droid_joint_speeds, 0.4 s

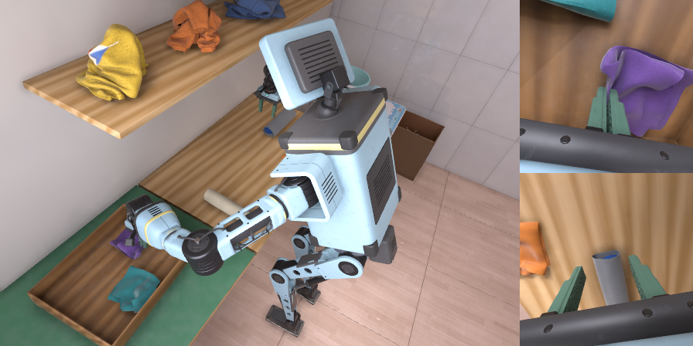R joints 88 56 -56 106 -102 104 133, 491 -328 163, 0 0 -100, 100 1 0, 59. L joints 84 68 -71 85 77 -73 111, 504 497 32, 7 1 -100, 99 8 7, 3. Torso joints 399. Base. Camera -138 975 1149, 31 -65 -69, -85 -51 10

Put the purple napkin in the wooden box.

[0.00, 0.00, 0.00, 0.00, 0.00, 0.00, 0.00, 0.46, 0.04, -0.13, -0.01, -0.20, 0.06, -0.17, -0.11, 1.00, 0.000, 0.000, 0.000, 0.000]
